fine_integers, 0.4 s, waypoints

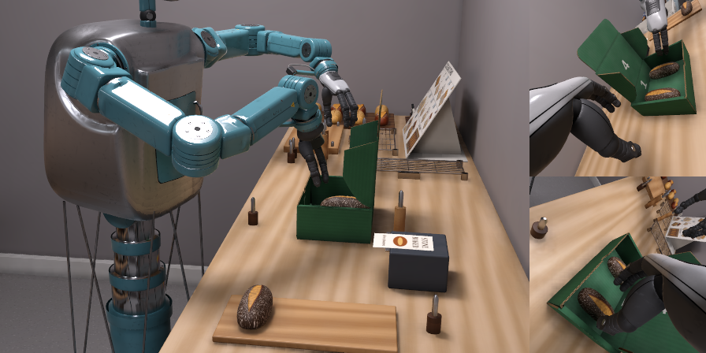R 484 16 128, 32 -15 -94, -18 96 -21, 59, tips 15 10 124, 21 84 125, 4 83 125. L 439 322 197, 15 -11 -98, -77 61 -18, 70, tips 15 -4 124, 21 -89 125, 4 -89 125. Base. Camera 958 -1477 593, -36 89 -28, 93 38 0
48389,1566,12810,-3032,28081,-2611,5887,1494,965,12440,2140,8421,12518,416,8285,12492,43859,32157,19725,-13299,27429,-2492,7014,1544,-411,12419,2075,-8942,12537,439,-8909,12530,0,0,0

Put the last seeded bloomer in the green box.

46668,-9688,17907,3100,28181,-2806,5886,1502,967,12443,2169,8401,12515,422,8206,12488,43863,32136,19742,-13301,27428,-2480,7025,1560,-416,12401,2069,-8923,12538,443,-8863,12533,3,0,-1
